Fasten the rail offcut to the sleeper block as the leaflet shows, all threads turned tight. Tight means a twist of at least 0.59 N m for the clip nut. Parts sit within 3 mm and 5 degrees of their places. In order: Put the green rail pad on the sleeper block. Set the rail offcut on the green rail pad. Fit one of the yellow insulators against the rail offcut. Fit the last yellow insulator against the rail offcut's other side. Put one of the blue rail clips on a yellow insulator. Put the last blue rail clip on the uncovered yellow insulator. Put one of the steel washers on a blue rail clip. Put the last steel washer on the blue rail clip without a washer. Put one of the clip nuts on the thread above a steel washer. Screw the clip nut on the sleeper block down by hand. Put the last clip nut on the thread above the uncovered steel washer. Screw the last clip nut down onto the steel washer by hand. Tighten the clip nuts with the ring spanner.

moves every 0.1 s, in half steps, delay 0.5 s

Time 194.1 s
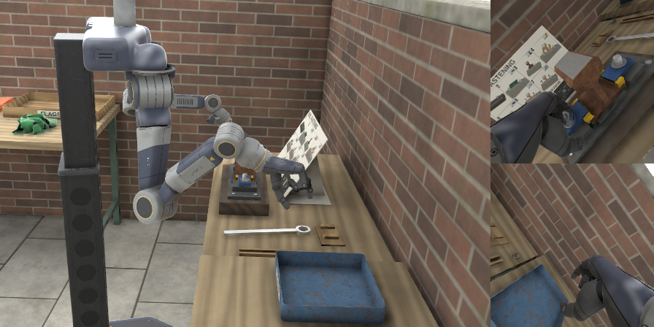C521 R537631540539591487590466529031t514515625i515579626m506543574r491540566l479539560e444646556 L498673726500600500404500526032t515482624i514415625m506456574r490460566l479461560e397622730

L533504527i491504499
L526502515i491499499
L524496511i492501499
L520486499i496507499
L512468493
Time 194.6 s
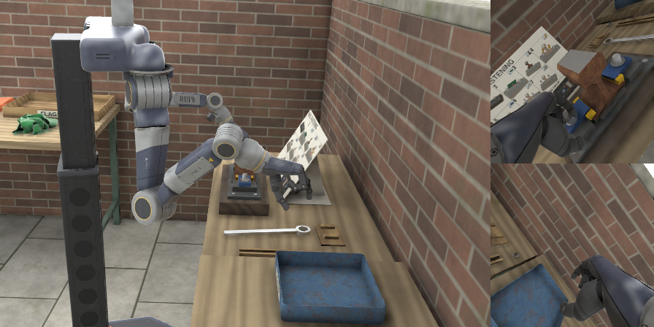C521 R537631539539591488590466529031t514515625i515579626m506543574r491540566l479539560e444646556 L500673728499600498405500531023t515482624i522431625m506456574r490460566l479461560e401619732

L502460494i499499500
L499474497i501497500
L502490501i501497500
hold
L499500502
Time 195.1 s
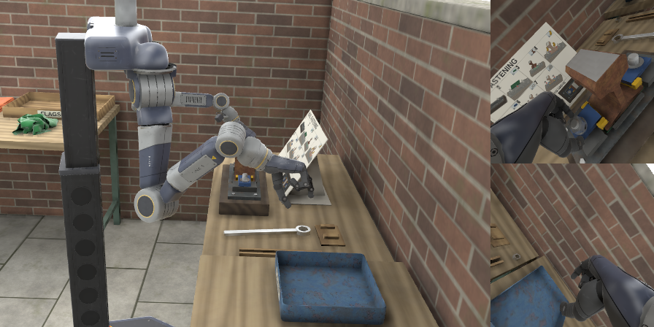C521 R538631542539591487590466529031t514515625i515579626m506543574r491540566l479539560e445646557 L506670730500600500403500526025t515482624i514428625m507456574r490460566l479461560e404619734

L497500501
hold
hold
hold
L498498499
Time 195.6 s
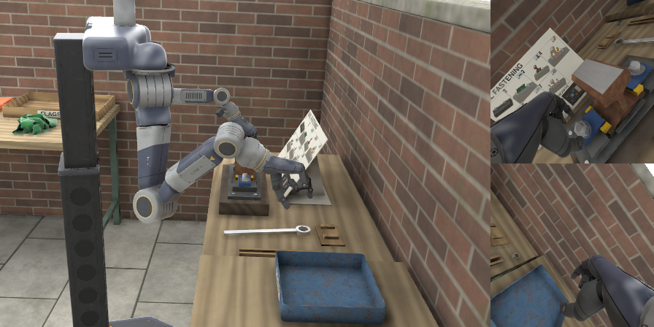C521 R538631541539591487590466529031t514515625i515579626m506543574r491540566l479539560e444646556 L507666729500600500403500526026t515482624i515425625m507456574r490460566l479461560e405618735

L498498496
hold
L497498498
hold
hold
L498508499
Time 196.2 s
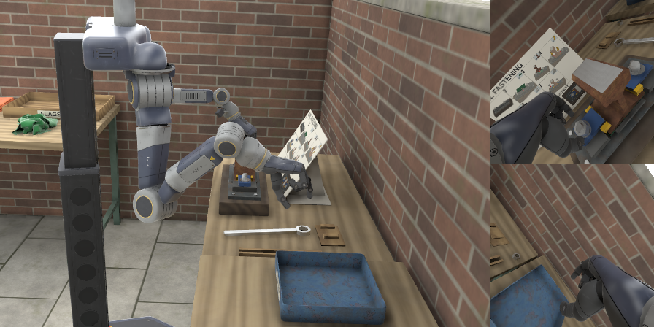C521 R537631541539591487590466529031t514515625i515579626m506543574r491540566l479539560e444646556 L507666729500600500403500526026t515482624i515425625m507456574r490460566l479461560e405618735

L498516496
L496522495e499504497
L494522498
L492518502
L488510499
L475504490
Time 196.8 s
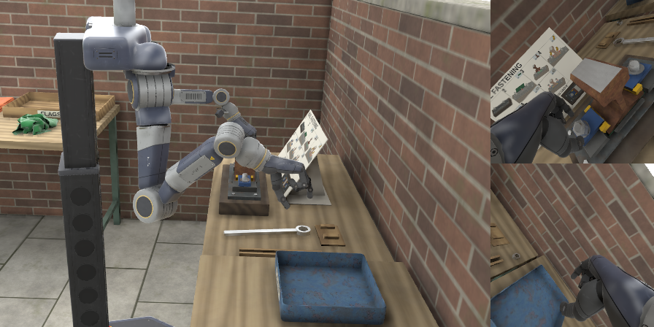C521 R537631541539591487590466529031t514515625i515579626m506543574r491540566l479539560e444646556 L506668729500600500403500526026t515482624i515425625m507456574r490460566l479461560e405618734

L463500483
L462500489
L464500500
L471500519i500505500
L479500534i500506500
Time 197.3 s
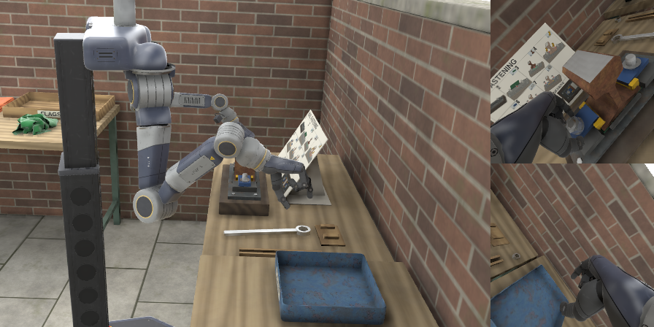C521 R537631541539591487590466529031t514515625i515579626m506543574r491540566l479539560e444646556 L504672728500600500403500526026t515482624i515425625m507456574r490460566l479461560e403620733

L495500543i499506499
L512500547i498503499
L528500531i498496500e530486520
L534502513i498492501
L533502494i498488502
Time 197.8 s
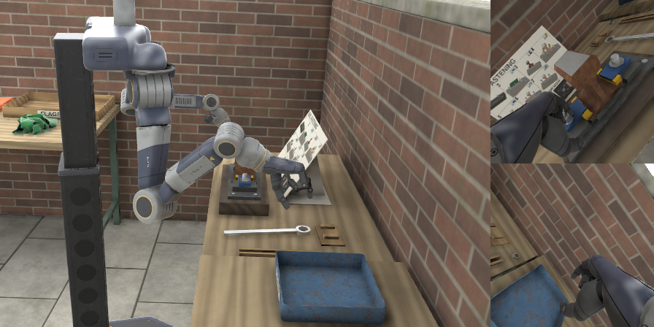C521 R537631540539591487590466529031t514515625i515579626m506543574r491540566l479539560e444646556 L495673728500600500404500527026t515482624i517425626m506456574r490460566l479461560e394621730

L530500477i498485502
L527490475i499488501
L528482476i499486501
L522470474i499484502
L510464482i500494501
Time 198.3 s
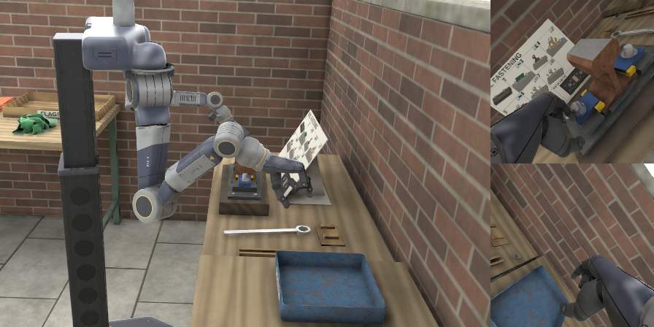C521 R537630541539591487590466529031t514515625i515579626m506543574r491540566l479539560e444646556 L500673736500600501403500526022t515482624i515433624m507456574r490460566l479461560e399619733

L501474484i501504500
L497490483i501507499
L496498488
hold
Li500501500
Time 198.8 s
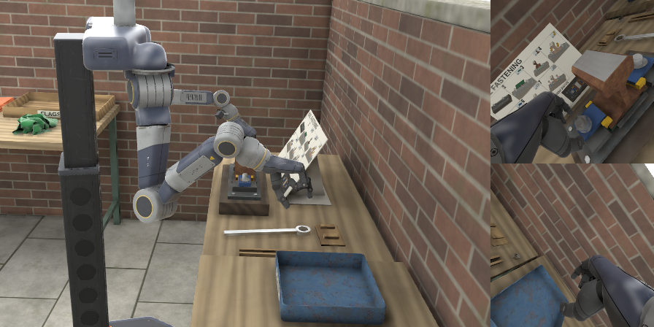C521 R537631540539591487590466529031t514515625i515579626m506543574r491540566l479539560e444646556 L507668731500600501403500526030t515482624i514418626m506456574r490460566l479461560e405618735

hold
hold
Le505520486
Le508544467
Le513552456
Le517550453
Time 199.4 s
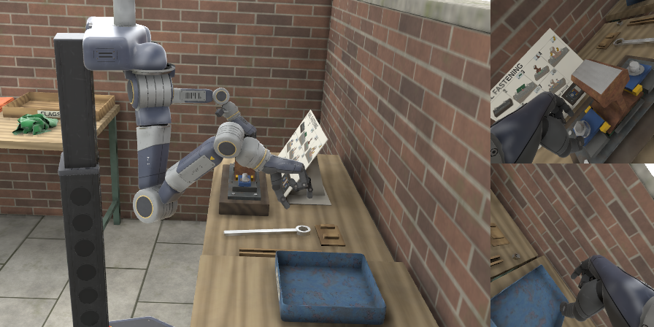C521 R537631541539591487590466529031t514515625i515579626m506543574r491540566l479539560e444646556 L506666729500600501403500526027t515482624i515424625m506456574r490460566l479461560e405617735

Le520544453
Le521540454
Le522536457
Le516522472
hold
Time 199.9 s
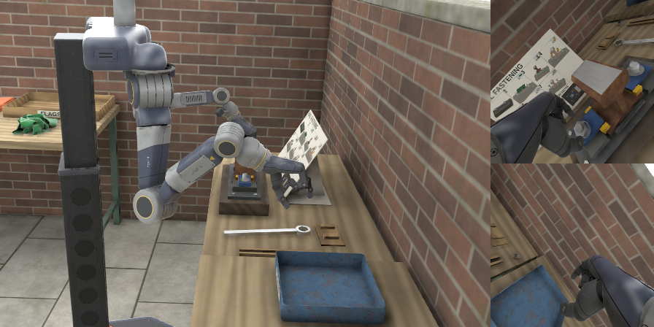C521 R537630541539591487590466529031t514515625i515579626m506543574r491540566l479539560e444646556 L506666729500600500403500526027t515482624i515425625m506456574r490460566l479461560e406625729

hold
hold
R512506515t501503500i501497500 L497488501
R529516532500498500500t501507499i501493499m500500498r499500499l500500499 L497474501
R552526552500494500500t500503500i500497500m500501500r499500500l500499500 L497454501502496497500
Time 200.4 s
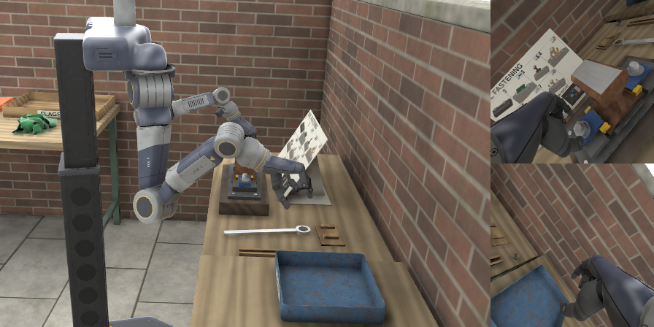C521 R537631541539591487590466529031t514515625i515579626m506543574r491540566l479539560e444646556 L506666729500600500403500526027t515482624i515425625m506456574r490460566l479461560e411635717

R567536569504490498500t500499500i500501500l500499500 L497434501504492493500
R572540575506490494500t500498500m500500501r500500501l500500501 L494422501509488490500
R574544576508490491500 L492420502511486488500
R572548575507490493500 L488420504508486488500
R571554574506490494500 L487420505508486488500
R569562573505490496500 L484422509508486488500e497482522
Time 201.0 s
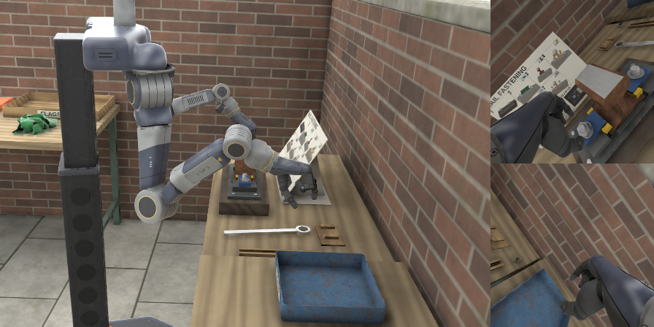C521 R546635550539591489589466532025t515519624i515574625m506544574r490540565l479539559e447646556 L506659729502600502403501524027t515482624i515425625m506456574r490460566l479461560e411634719

R565568568502490497500 L481422514507486490500
R560578562498492499500e542486487 L473422518506484492500
R552586555492494504500 L467424524506484492500
R542590545479496513500 L454430536507484490500
R535592538468498522500 L443442546508482488500
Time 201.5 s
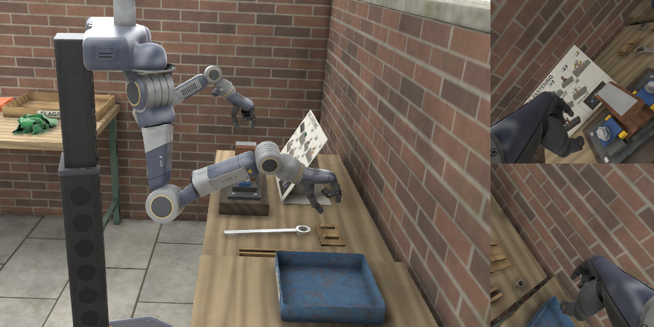C521 R565647569543590498584461537027t515518624i515576625m506544574r490540566l478539560e453645556 L505639730511599510401510513027t515482624i515425625m506456574r490460566l479461560e410633721

R523588527465502527500 L434474555508482488500
R515576517466502525500 L432510558505482489500
R507552507473502518500 L440546549506482487500
R503530502483502510500 L457570536506482487500e495574376
R500514500491502506500 L473564518504486491500e521562384
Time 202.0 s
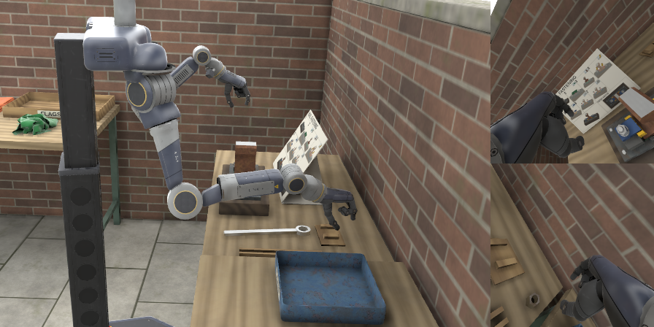C521 R581670585539592494583468545027t515518624i515576625m506544574r490540566l478539560e466641554 L497618737518597519402519499027t515482624i515425625m506456574r490460566l479461560e407627727

R498506499 L488546504503492495500e526538414
L494526501504496498500e517518453
hold
L497502501500498500500
hold
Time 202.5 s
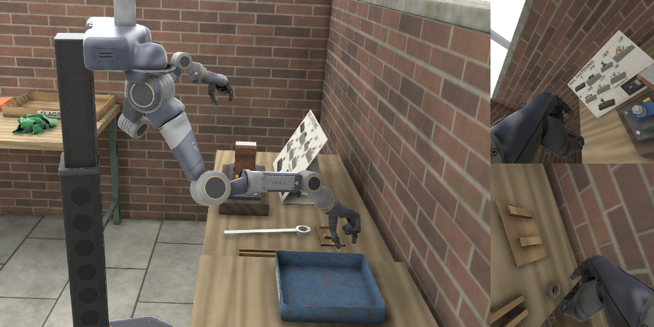C521 R584688589520593469587498549027t515518624i515576625m506544574r490540566l478539560e481634560 L481623752526592528406531483027t515482624i515425625m506456574r490460566l479461560e399640707

hold
hold
hold
R499498497
hold
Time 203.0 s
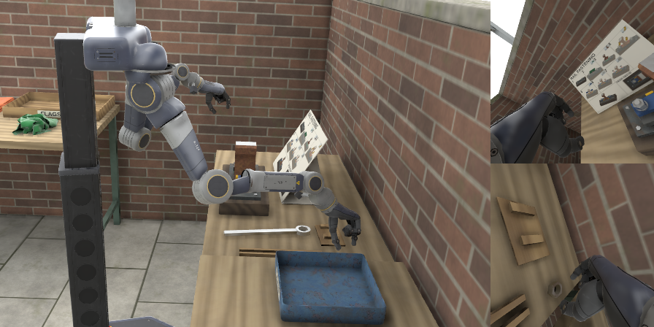C521 R584689589519593467587500549027t515518624i515576625m506544574r490540566l478539560e482634560 L480630753527591531408534479027t515482624i515425625m506456574r490460566l479461560e403645695

R499498497
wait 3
R497508498
R497518498500498500500
R497528501
R497532501
R498530499
R498524499
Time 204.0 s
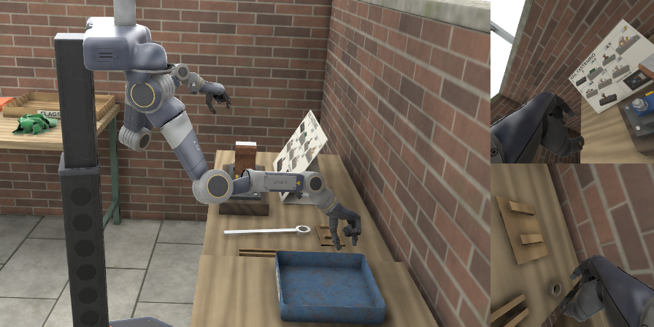C521 R585689589519593467587499549027t515518624i515576625m506544574r490540566l478539560e482634560 L480630753527591531408534479027t515482624i515425625m506456574r490460566l479461560e403645695

R498514499
R498508499 L497498498
hold
hold
hold
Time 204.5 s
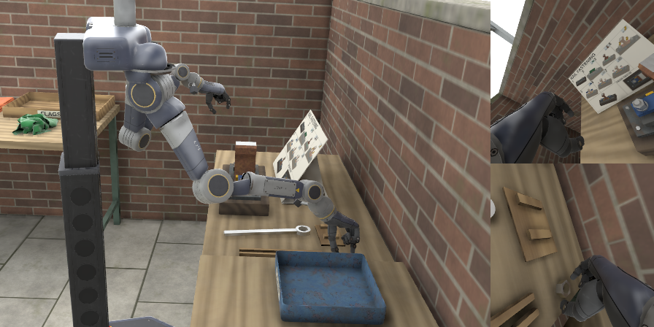C521 R584696589519593468587500549027t515518624i515576625m506544574r490540566l478539560e482634561 L480630753527591531408534479027t515482624i515425625m506456574r490460566l479461560e403645695

Rt500505500i500495500
hold
Rt500505500i500495500
Rt500504500i500495500
Rt500504500i500495500
Rt500504500i500495500
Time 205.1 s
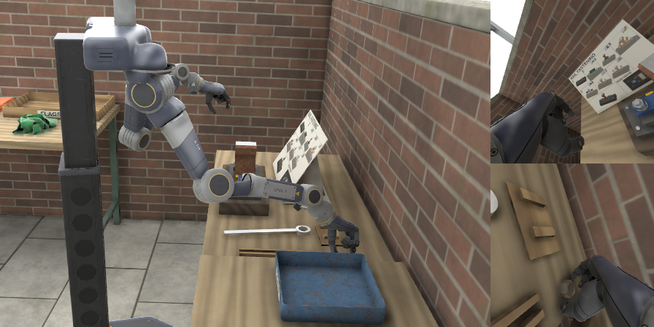C521 R584699588519593468587500549027t515518624i515576625m506544574r490540566l478539560e482634562 L480630753527591531408534479027t515482624i515425625m506456574r490460566l479461560e403645695

Rt500504500i500495500
Rt500502499i500497499l500500499
Rt500506498i500494498m500500498r500500498l500500498
Rt500511497i501490497m500500497r500500497l501500497
Ri501490497m500500497r500500497
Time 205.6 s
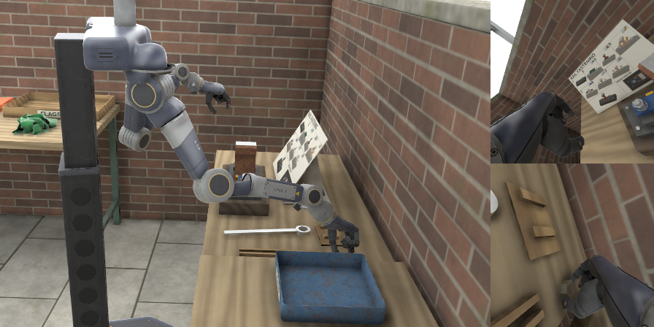C521 R584699588519593468587500549015t515525625i515568626m506543574r490540566l478539560e482634562 L480630753527591531408534479027t515482624i515425625m506456574r490460566l479461560e403645695

Rt501511498i502489498m500500497r500500497l501501497
Rm500500497r500500497
Rm500500497r500500497l501501498
Ri501490497m500500497r500500497l500500498
R497496501
R498490499m500500497r500501497l500500498
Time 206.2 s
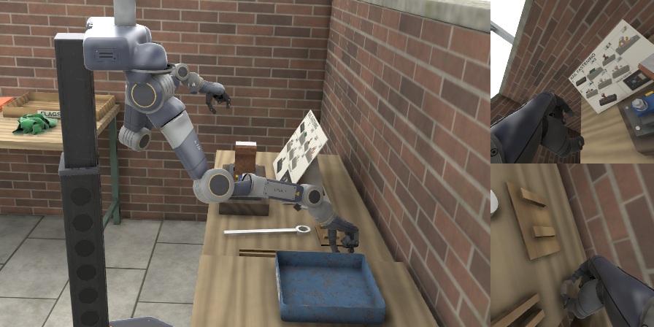C521 R584699588519593468587500549014t515526624i515566625m506544571r490540563l479539557e482634562 L480630753527591531408534479027t515482624i515425625m506456574r490460566l479461560e403645695

R498476499
R497458501503498499500m500500497l500501498
R492444504507494497500
R484434509513488492500m500501498r500501499l500501499
R477432516518484488500
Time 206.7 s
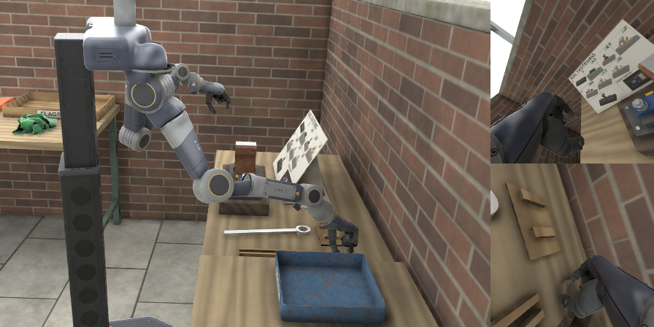C521 R584699589519593468587500549014t515526624i516566625m507544567r490540559l479540554e482634562 L480630753527591531408534479027t515482624i515425625m506456574r490460566l479461560e403645695

R472436524521482487500e461516476
R463442533522480486500r499501499e460516480
R458448541523478487500
R452454547522478488500
R448458552521478487500
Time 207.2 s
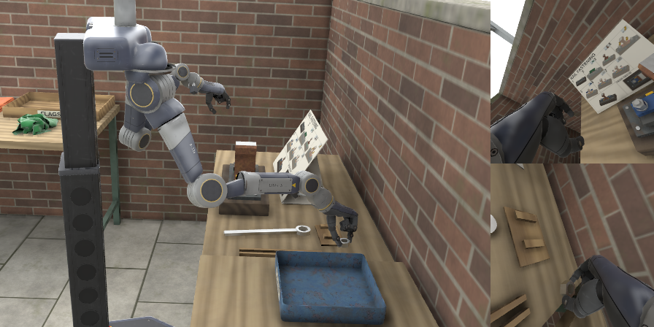C521 R582685590525594476583492555014t515526624i515566625m507544563r490541557l478541551e478636558 L480630753527591531408534479027t515482624i515425625m506456574r490460566l479461560e403645695

R443462560517476490500
R439466565511476495500
R436472570507478497500
R438478571504480501500
R436482573501478503500
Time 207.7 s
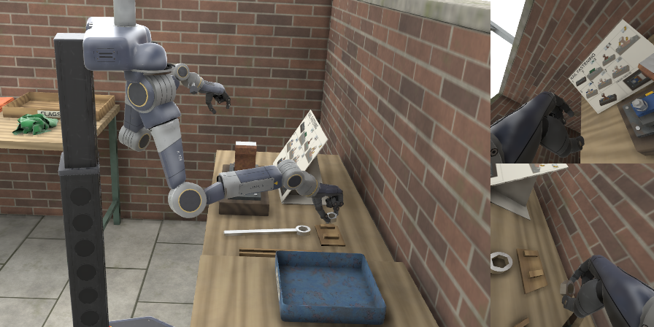C521 R572670603539592501569470566014t515526624i515566625m507545563r490542556l478541551e465641555 L480630753527591531408534479027t515482624i515425625m506456574r490460566l479461560e403645695

R435484575499478502500
R434486573502478501500
R434488573502478501500
R435490572500480500500e505500503
R434496573499480502500e511498502
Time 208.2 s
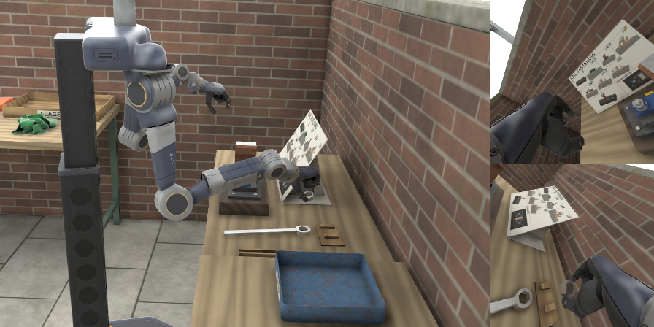C521 R553662624540590518550462578014t515526624i515566625m507545563r489542556l478541551e456645559 L480630753527591531408534479027t515482624i515425625m506456574r490460566l479461560e403645695

R435496575496478502500
R435498575491480503500
R435502575483482500500
R434504576477482499500
R437506576473484497500
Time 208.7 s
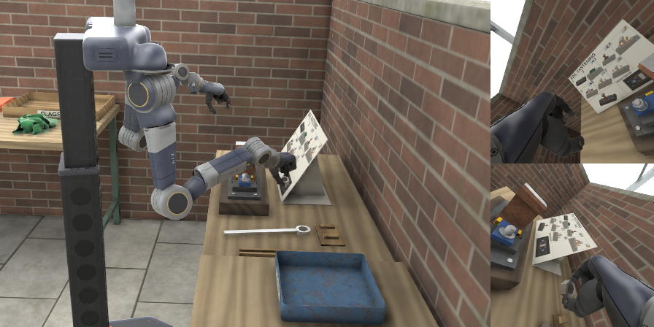C521 R535659646535590525534463586014t515526624i515566625m507545563r489542556l478541551e455646561 L480630753527591531408534479027t515482624i515425625m506456574r490460566l479461560e403645695

R440508571473486494500
R445510564474488492500
R451514554476490493500
R464514539482492495500
R478510522491494496500
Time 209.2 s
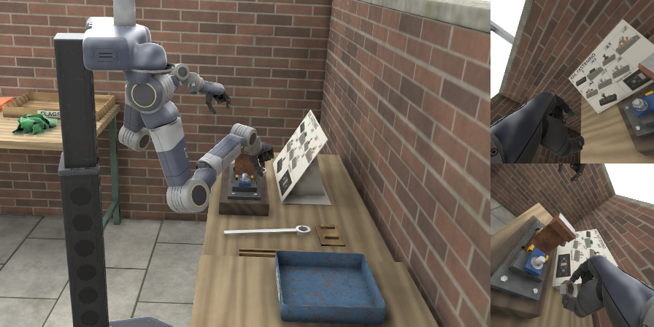C521 R519660665531594516519477595014t515526624i515566625m507545563r489542556l478541551e465643565 L480630753527591531408534479027t515482624i515425625m506456574r490460566l479461560e403645695

R487506508497496498500
R494502501498498499500
hold
hold
hold
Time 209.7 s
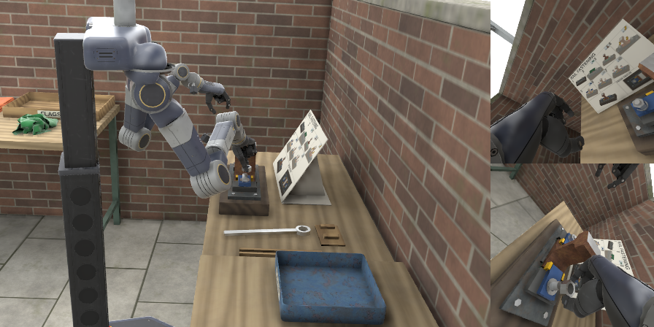C521 R507664680536593498509499600014t515526624i515566625m507545563r489542556l478541551e480636580 L480630753527591531408534479027t515482624i515425625m506456574r490460566l479461560e403645695

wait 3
R499502497
R499506497
R499510497501500498500
R498512499
R497514498
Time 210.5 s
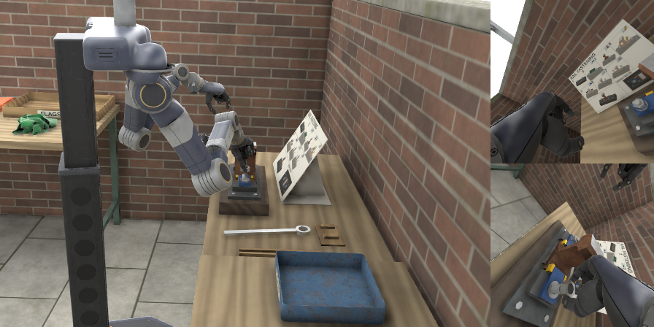C521 R506665680536593497508500600014t515526624i515566625m507545563r489542556l478541551e481636581 L480630753527591531408534479027t515482624i515425625m506456574r490460566l479461560e403645695

R497512498
R499512497
R499512497
R499508497
R499504497
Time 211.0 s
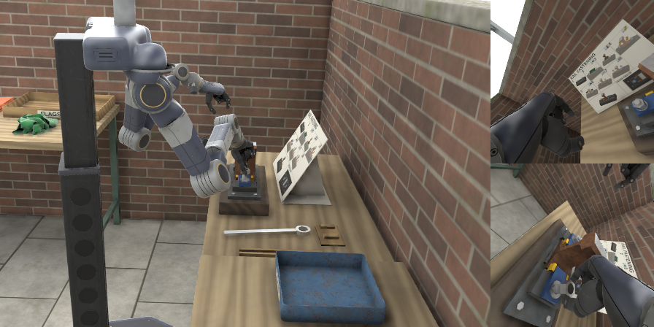C521 R506667680537593498508499600014t515526624i515566625m507545563r489542556l478541551e480636580 L480630753527591531408534479027t515482624i515425625m506456574r490460566l479461560e403645695

R499502497
hold
hold
Rt501506499i501495499
Rt501500500i500499500
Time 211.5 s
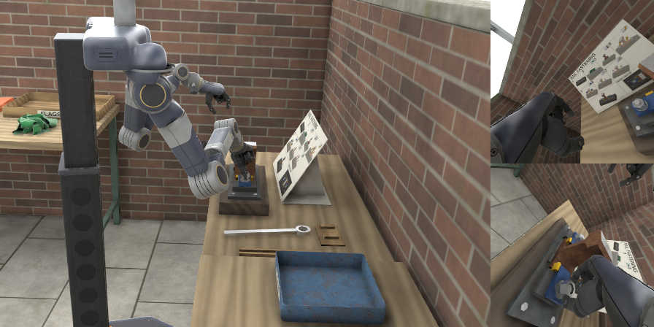C521 R506671680537593498508499600014t515526624i515566625m507545563r489542556l478541551e478637580 L480630753527591531408534479027t515482624i515425625m506456574r490460566l479461560e403645695

Rt500498500i500501500
Rt500497500i500503500
Rt500496500i500504500
Rt500494500i500506500m500499503r500499502l500500502
Ri500505500m500499506r501497503l500499504
Rt500497500m500500506r500499506l500499503
Rm500500506r500499504l501498505
Rm500500505r500500503l501500503
Rm500500504r500500502l501500502
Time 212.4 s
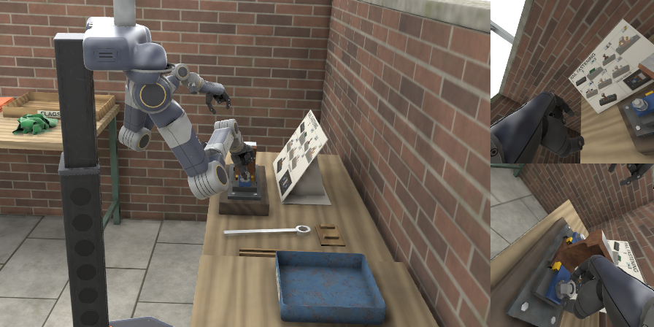C521 R506671680537593498508499600020t515522624i515571625m507545563r489542556l478541551e478637580 L480630753527591531408534479027t515482624i515425625m506456574r490460566l479461560e403645695

Rr500500502l500500502
Rr500500502
Rm500500501r500500502
Rr500500502
R498498499499504504500
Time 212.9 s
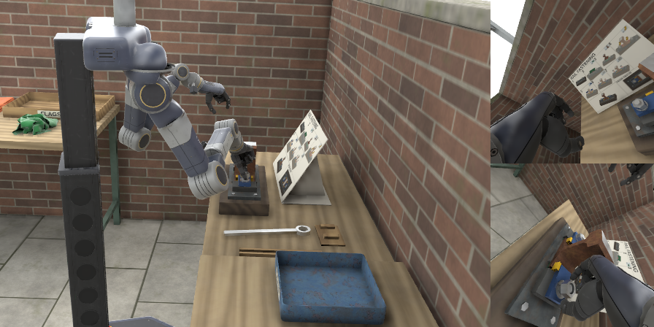C521 R506671680537593498508499600026t515518624i515575625m507544572r490540562l478540557e478637580 L480630753527591531408534479027t515482624i515425625m506456574r490460566l479461560e403645695

R499498497502508516500
R502496497505512525500e513492502
R504496498505514528500
R504496498506514531500
R502498497505514532500
R499498494504512527500
R490498491503508517500
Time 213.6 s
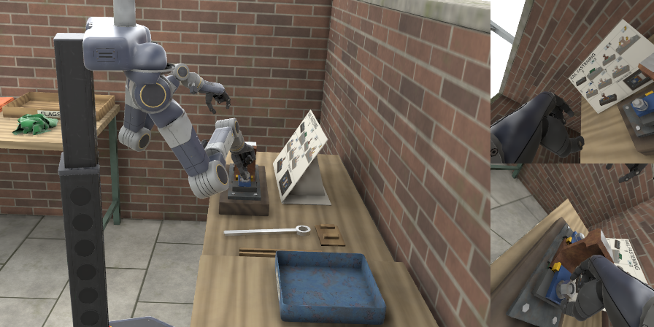C521 R506671680532595497511500599026t515518624i515575625m507544574r490540566l478540559e479637580 L480630753527591531408534479027t515482624i515425625m506456574r490460566l479461560e403645695

R487498491502504508500
R492498494
hold
hold
hold
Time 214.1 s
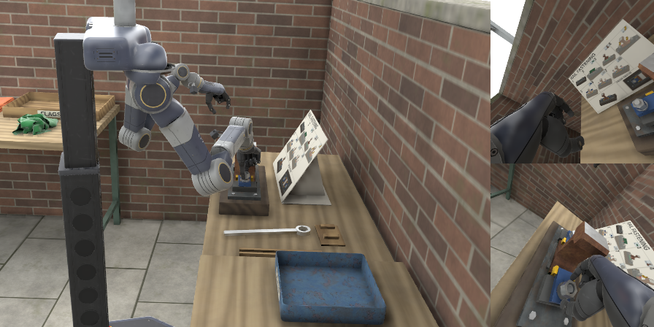C521 R506671680503600499525500597026t515518624i515575625m507544574r490540566l478540559e480636581 L480630753527591531408534479027t515482624i515425625m506456574r490460566l479461560e403645695

hold
R515498481
R527500463
R520500456
R503500456
R477502465i500492500
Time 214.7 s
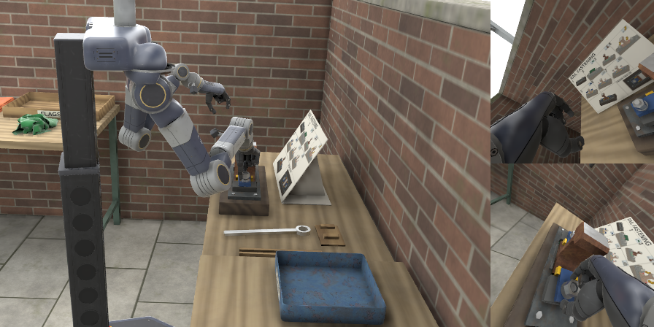C521 R504671679500600500526500597026t515518624i515575625m507544574r490540566l478540559e480636580 L480630753527591531408534479027t515482624i515425625m506456574r490460566l479461560e403645695

R457502481i501491499
R449502504i502491499
R449502526
R474502538i501504501
R503504538i500507502
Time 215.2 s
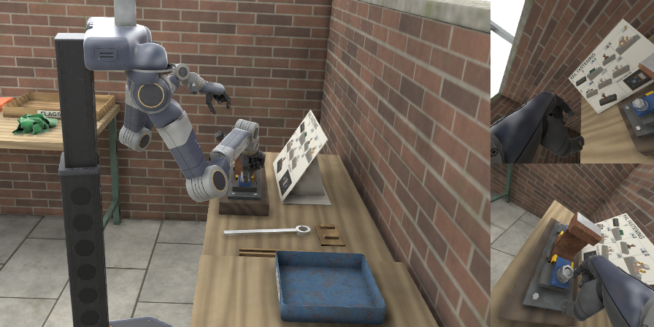C521 R509671671501600500526500596029t515518624i514581626m507544574r490540566l478540559e477638575 L480630753527591531408534479027t515482624i515425625m506456574r490460566l479461560e403645695

R528504523i500509502
R543500505i499509502
R548500482i498509501
R540502466i498502500
R511500459i498495499e491506474
